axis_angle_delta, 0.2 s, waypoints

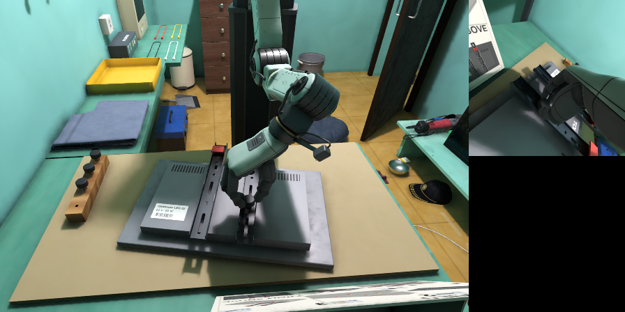R 667 77 105, 1 1 -100, 32 -95 0, 18, tips 19 37 148, 30 75 150, 8 74 149, -14 52 67. Base. Camera 1128 142 595, -76 -16 -62, -20 98 -1

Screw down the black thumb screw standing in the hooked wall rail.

position: 0.1 0.0 0.0; rotation: -0.05 0.06 -1.00 5.9; gripper: 0.3; thumb: 0.4 1.5 -0.4; index: -0.1 -0.6 -0.2; middle: 0.0 -0.4 -0.1; ring: 0.0 0.0 0.1
base: 0.0 0.0 0.0
